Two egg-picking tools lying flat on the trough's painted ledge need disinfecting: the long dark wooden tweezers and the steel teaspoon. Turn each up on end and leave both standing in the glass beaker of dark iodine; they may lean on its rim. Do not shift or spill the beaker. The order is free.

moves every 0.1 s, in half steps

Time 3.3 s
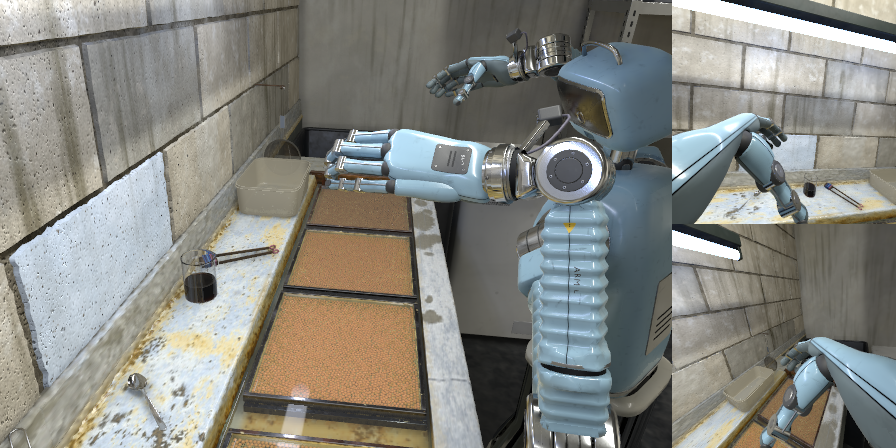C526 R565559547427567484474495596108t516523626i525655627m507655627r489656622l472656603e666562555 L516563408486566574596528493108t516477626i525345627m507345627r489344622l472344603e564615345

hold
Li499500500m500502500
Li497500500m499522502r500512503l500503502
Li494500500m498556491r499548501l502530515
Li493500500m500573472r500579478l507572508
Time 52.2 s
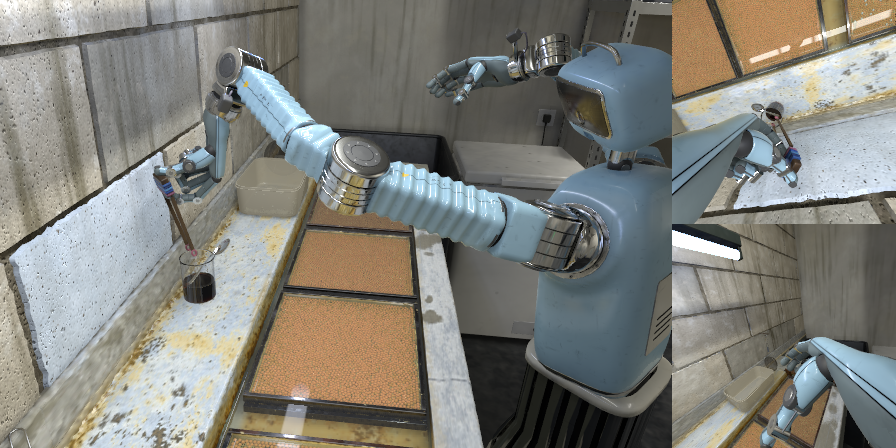C526 R565559547428567484474495596108t516523626i525655627m507655627r489656622l472656603e666563555 L423590465406523476483404478011t517436627i517385627m507431580r491435558l478437551e507570427

L504542510500508500500
L508542510500504500500
L508542510
L508542510
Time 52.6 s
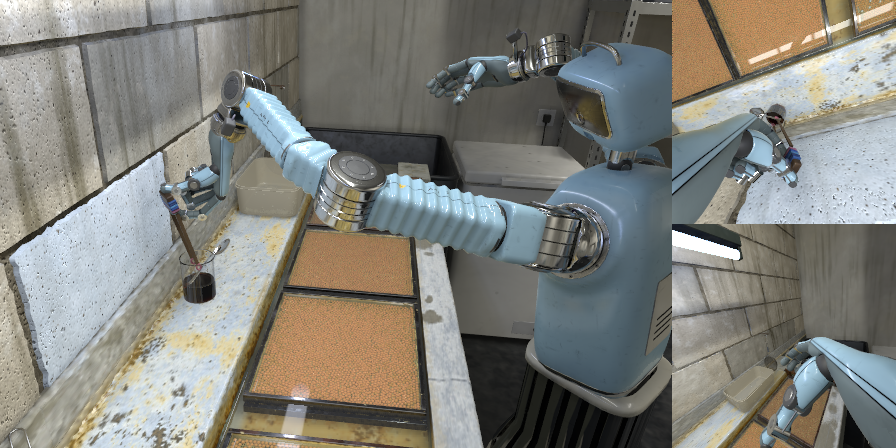C526 R565559547428567484474495596108t516523626i525655627m507655627r489656622l472656603e666563555 L425600468405522478483404478011t517436627i517385627m507431580r491435558l478437551e505575422

L509542510
L509542510
L508542508
L508536506
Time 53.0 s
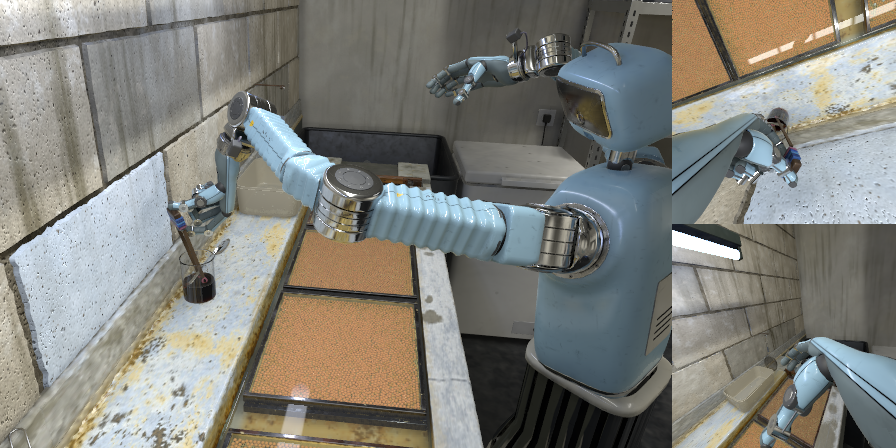C526 R565559547428567484474495596108t516523626i525655627m507655627r489656622l472656603e666563555 L426609470405522478483404478011t517436627i517385627m507431580r491435558l478437551e505579420

L508530506
L506526506e498504498
L504520506e498502498
L504510502
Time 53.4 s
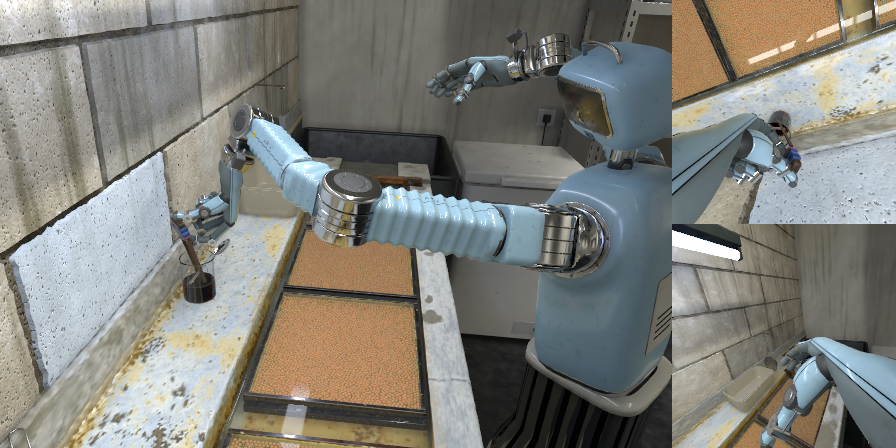C526 R565559547427567484474494596108t516523626i525655627m507655627r489656622l472656603e666562555 L427614472405522478483404478011t517436627i517385627m507431580r491435558l478437551e504580420

L502504500
L500500500500500498500
hold
L502498500
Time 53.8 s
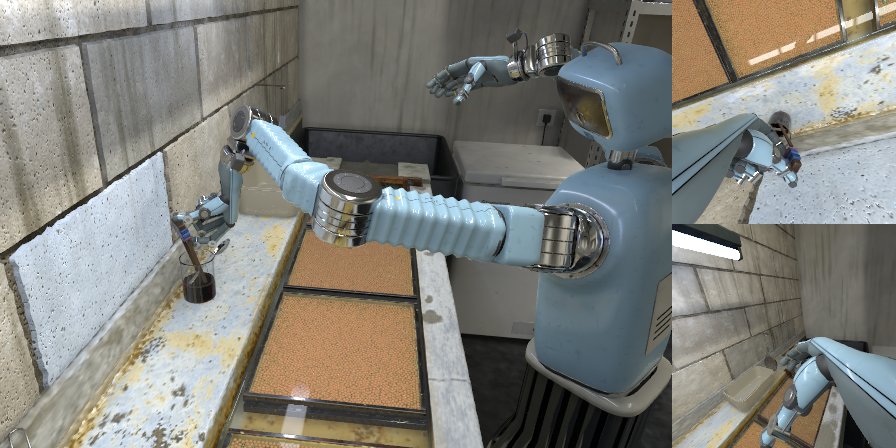C526 R565559547428567484474495596108t516523626i525655627m507655627r489656622l472656603e666562555 L427615472405523478482404478011t517436627i517385627m507431580r491435558l478437551e504580420

hold
Lt501479496i503528493
Lt500490499i501514498m500501498
Lt500501500i500500501m500501500
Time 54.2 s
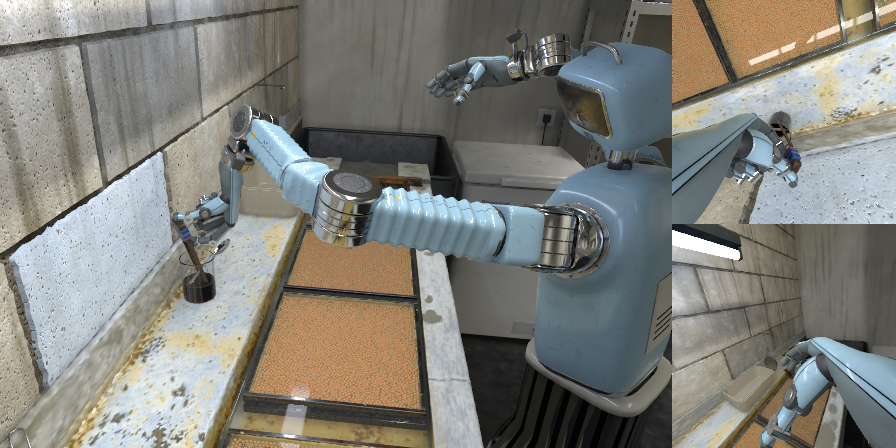C526 R565559547428567484474495596108t516523626i525655627m507655627r489656622l472656603e666562555 L428615472405523478482404478012t518437627i517385628m507431580r491435558l478437551e504580420

Lt500502500i500498500m500500499
Lt500504501i501496500m500500499
Lt499507500i500493499m500499500r500500502l501501503
Lt498508500i499493499m500500501r500504505
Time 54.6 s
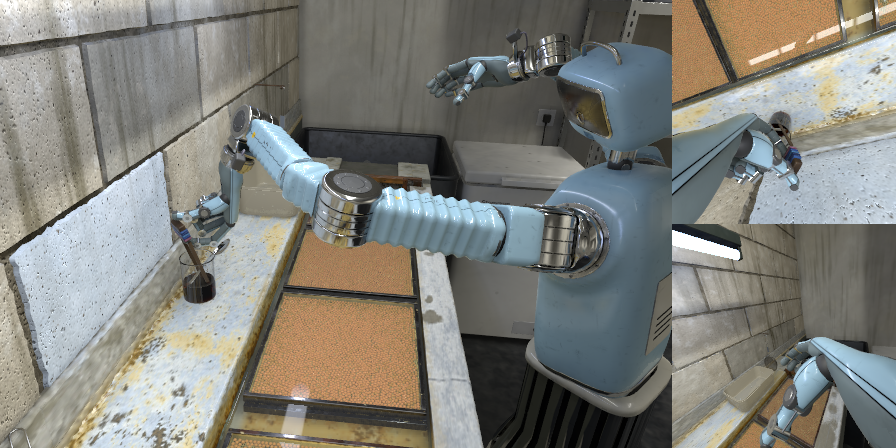C526 R565559547428567484474495596108t516523626i525655627m507655627r489656622l472656603e666562555 L428615472405523478482404478020t518442628i517379628m506431581r491436559l478438553e504580420

Lt498505500i499496500r500501508l501502507
Li499499500r500501505l501500505
L508496500m501500500r500500504l501499504
L522492505r500500503l501499503
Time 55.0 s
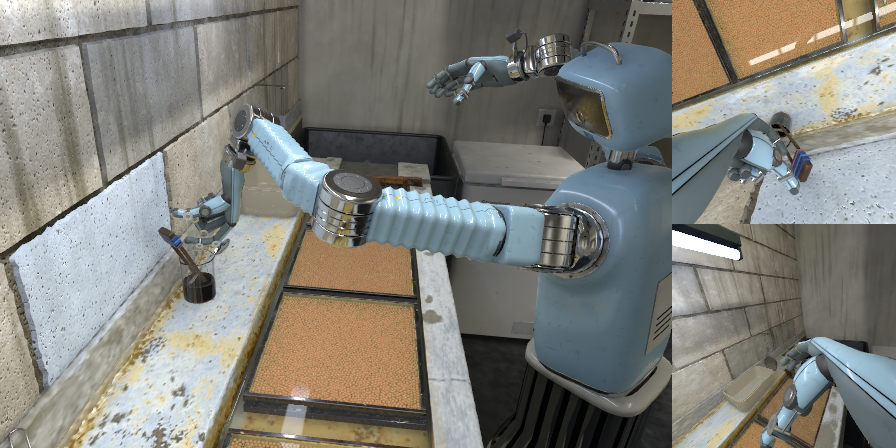C526 R565559547428567484474495596108t516523626i525655627m507655627r489656622l472656603e666562555 L429615472405523478482404478024t517445628i516376627m507432581r491438566l479438558e504580419

L537486512
L551484519r500500503
L559488529r500500503l501500502
L562494543
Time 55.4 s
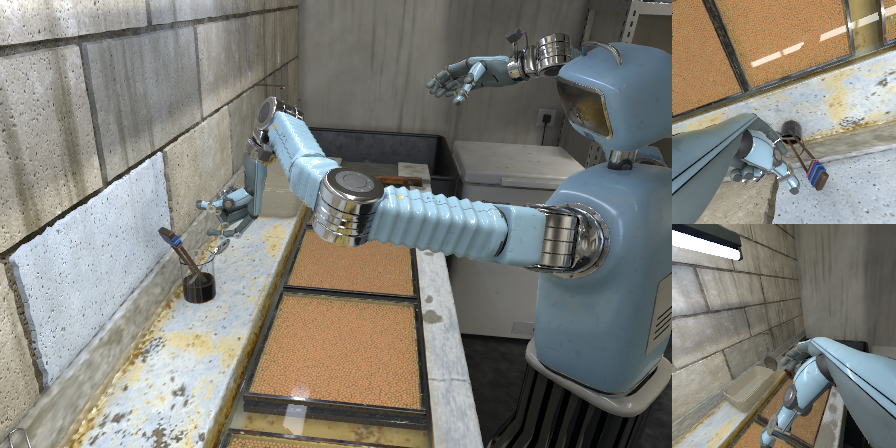C526 R565559547428567484474495596108t516523626i525655627m507655627r489656622l472656603e666562555 L440612477405523478482404478024t517445628i516376627m507432581r491438570l479438561e505579418

L564500551r499499502
L563504553l501501501
L546520540
L521546521e498514510
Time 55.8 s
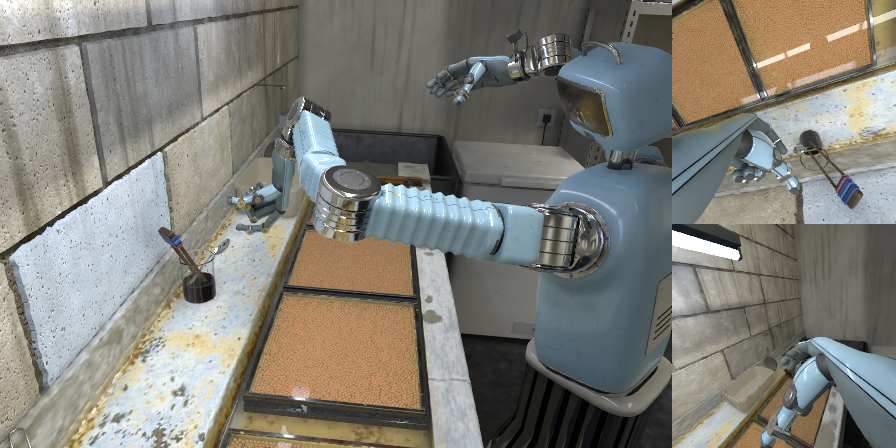C526 R565559547427567484474495596108t516523626i525655627m507655627r489656622l472656603e666562555 L452615487405523478482404478024t517445628i516376627m507432581r490437571l479439563e504580424

L504554506e498514498
L498540500
L498522498
L500508498
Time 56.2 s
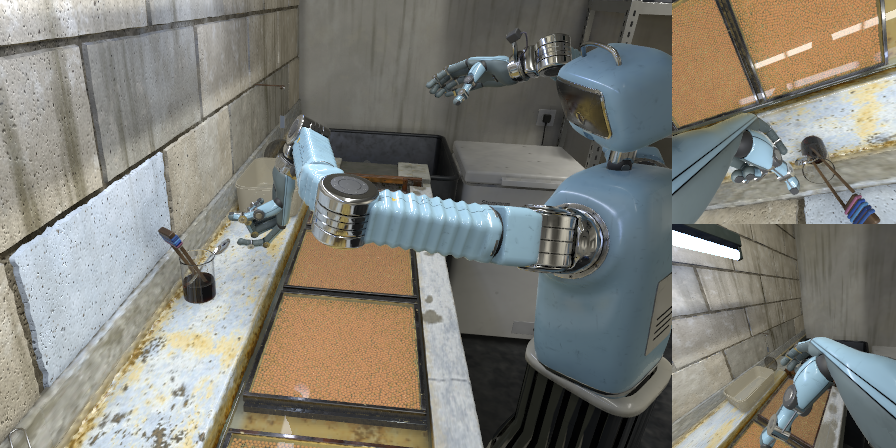C526 R565559547428567484474495596108t516523626i525655627m507655627r489656622l472656603e665563555 L452623488405523478482404478024t517445628i516376627m507432581r490437571l479439563e504583423

hold
hold
L500500498
L490500494
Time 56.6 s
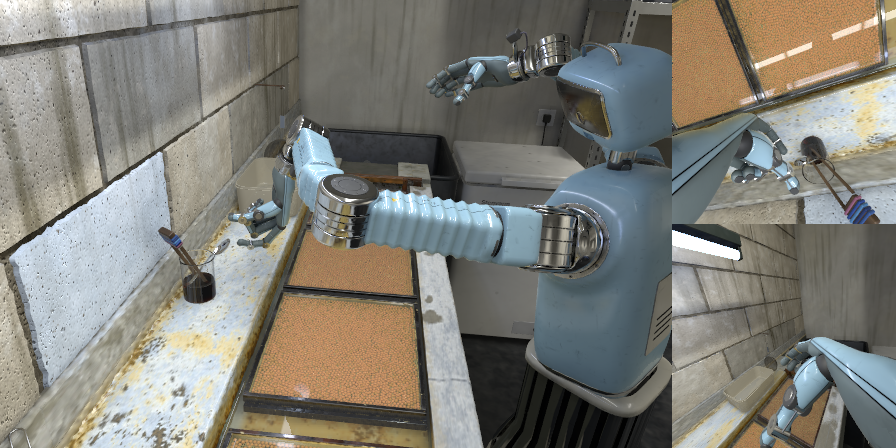C526 R565559547428567484474495596108t516523626i525655627m507655627r489656622l472656603e665563555 L451623487405523478482404478024t517445628i516376627m507432581r490437571l479439563e504583423

L481498489
L477498487
L477498489
L480498491
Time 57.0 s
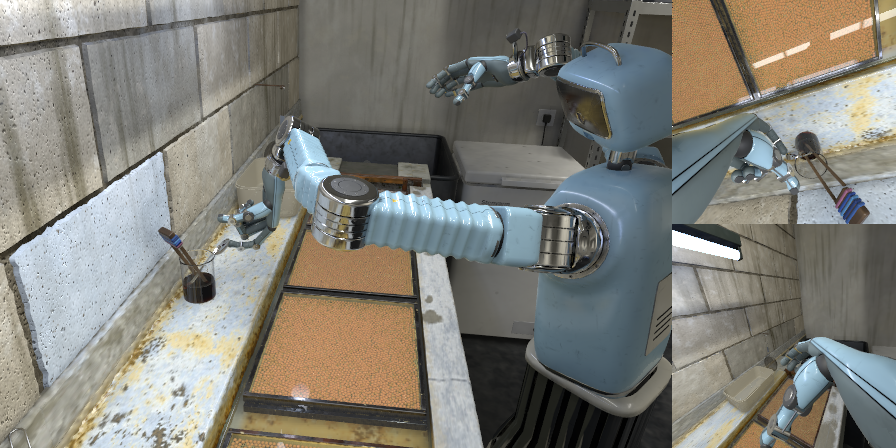C526 R565559547428567484474495596108t516523626i525655627m507655627r489656622l472656603e665563555 L446623485405523478482404478024t517445628i516376627m507432581r490437571l479439563e504583422

L482498491
L485498489
L485500489
L484500491
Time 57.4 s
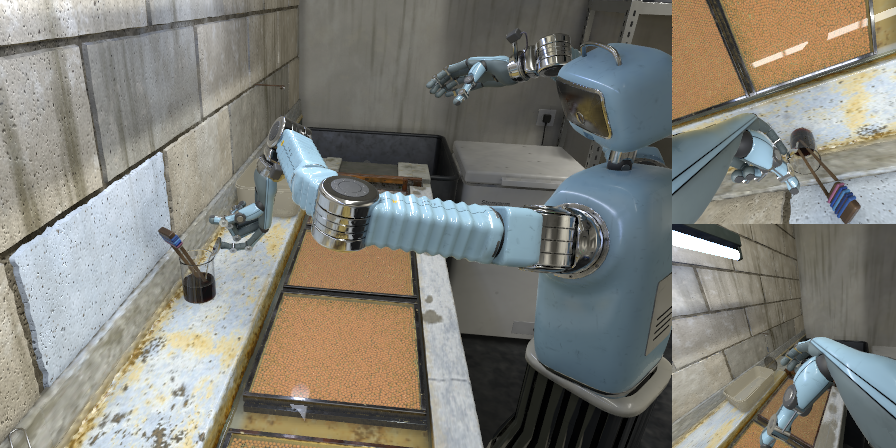C526 R565559547428567484474495596108t516523626i525655627m507655627r489656622l472656603e665563555 L442623483405523478482404478024t517445628i516376627m507432581r490437571l479439563e504583421

L486498493
L492498496
hold
hold
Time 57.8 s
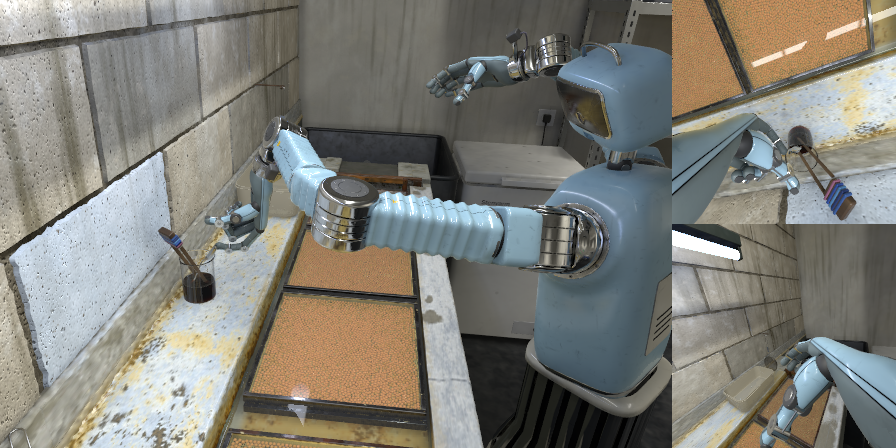C526 R565559547428567484474495596108t516523626i525655627m507655627r489656622l472656603e665563555 L441623482405523478482404478024t517445628i516376627m507432581r490437571l479439563e504583421

hold
hold
hold
hold
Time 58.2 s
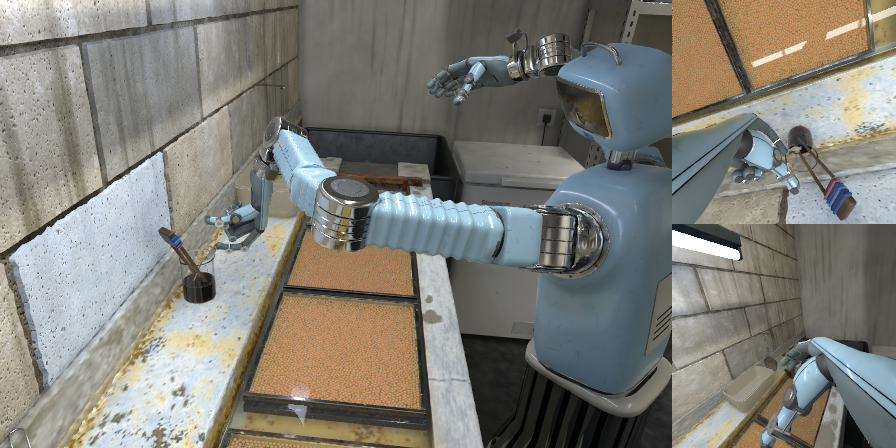C526 R565559547428567484474495596108t516523626i525655627m507655627r489656622l472656603e665563555 L441623482405523478482404478024t517445628i516376627m507432581r490437571l479439563e504583421

hold
hold
hold
hold
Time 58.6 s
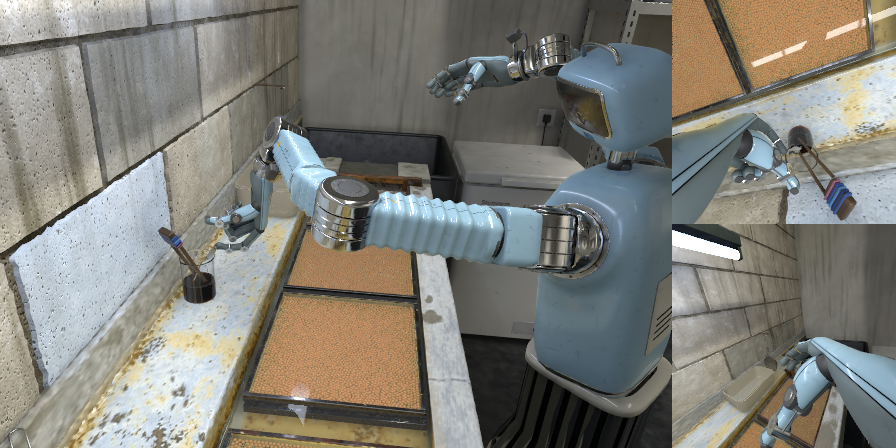C526 R565559547428567484474495596108t516523626i525655627m507655627r489656622l472656603e665563555 L441623482405523478482404478024t517445628i516376627m507432581r490437571l479439563e504583421

hold
L512500507
L525500513
L539496516
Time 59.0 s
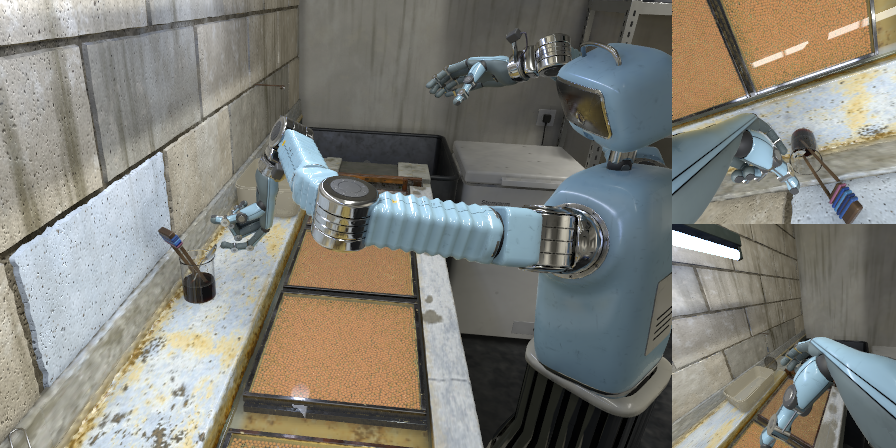C526 R565559547428567484474495596108t516523626i525655627m507655627r489656622l472656603e665563555 L444623484405523478482404478024t517445628i516376627m507432581r490437571l479439563e504583422

L549494518
L561486513
L572476508
L580464502
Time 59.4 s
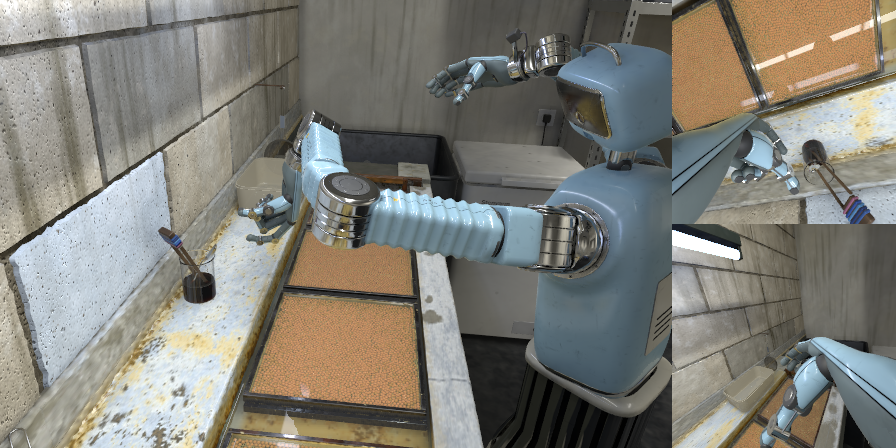C526 R565559547428567484474495596108t516523626i525655627m507655627r489656622l472656603e665563555 L459619487405523478482404478024t517445628i516376627m507432581r490437571l479439563e504582421

L584458498
L584458496e504476494
L582460494e504476500
L574462494e506472506
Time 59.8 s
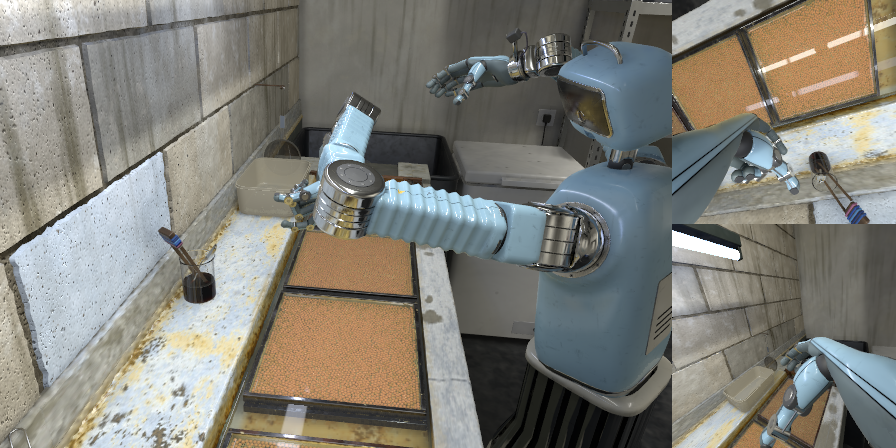C526 R565559547428567484474495596108t516523626i525655627m507655627r489656622l472656603e666562555 L475611486405523479482404478024t517445628i516376627m507432581r490437571l479439563e505577420

L562468497e506470504
L544476498e506472504
L528484497e504482504
L514494497e502492500
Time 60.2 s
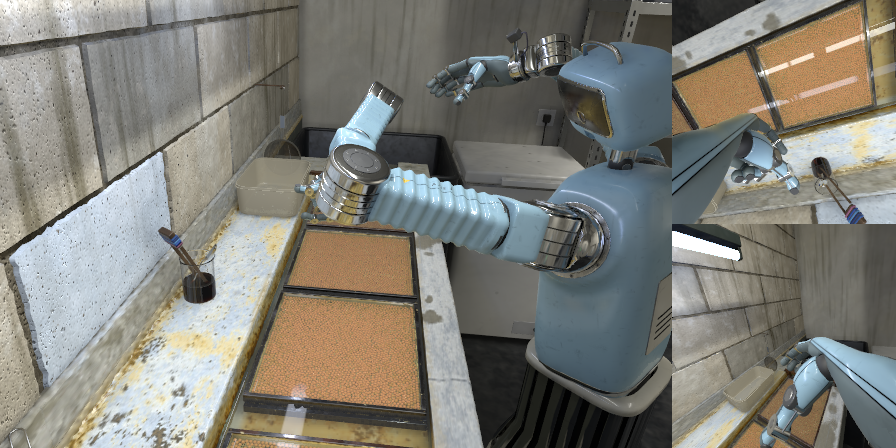C526 R565559547427567484474495596108t516523626i525655627m507655627r489656622l472656603e666562555 L486605485405523478482404478024t517445628i516376627m507432581r490437571l479439563e506572421

hold
hold
hold
hold
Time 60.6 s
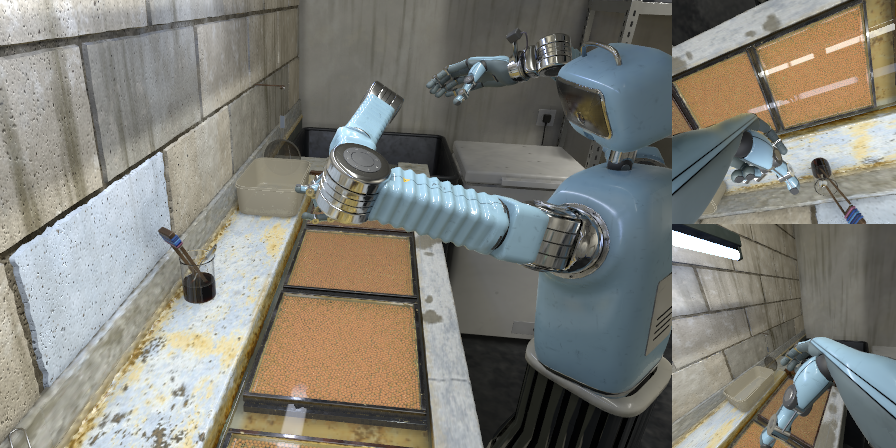C526 R565559547428567484474495596108t516523626i525655627m507655627r489656622l472656603e665563555 L486605485405523478482404478024t517445628i516376627m507432581r490437571l479439563e506571421

hold
hold
hold
hold
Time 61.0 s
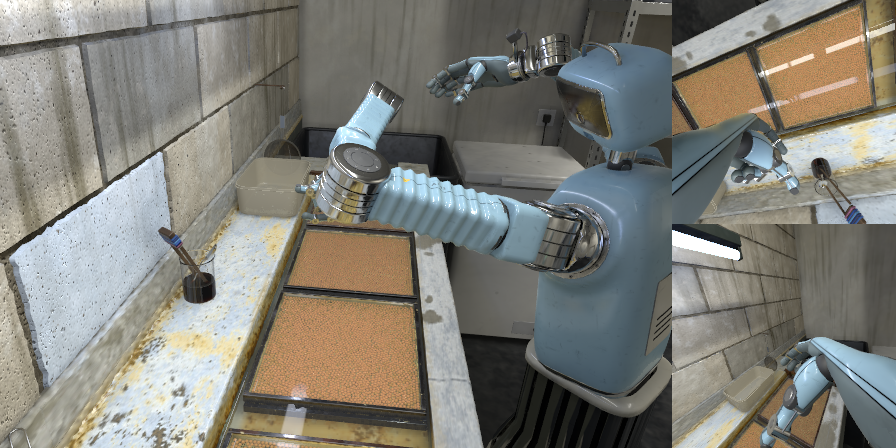C526 R565559547428567484474495596108t516523626i525655627m507655627r489656622l472656603e665563555 L486605485405523478482404478024t517445628i516376627m507432581r490437571l479439563e506571421

hold
hold
hold
hold
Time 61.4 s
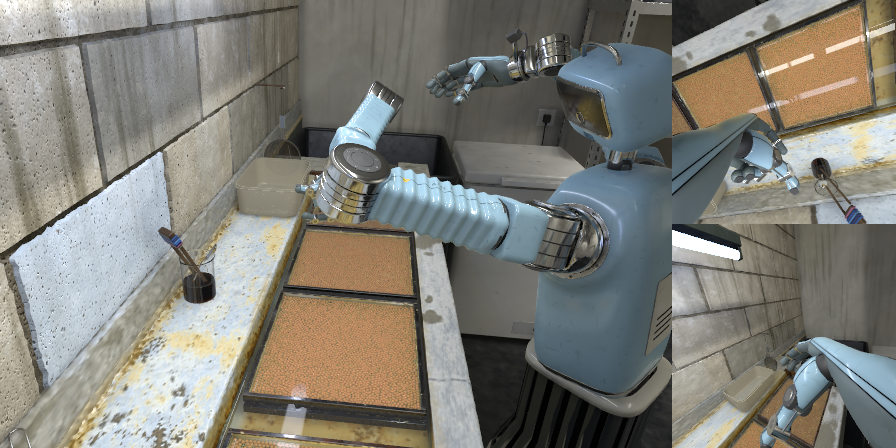C526 R565559547428567484474495596108t516523626i525655627m507655627r489656622l472656603e665563555 L486605485405523478482404478024t517445628i516376627m507432581r490437571l479439563e506571421

hold
hold
hold
hold
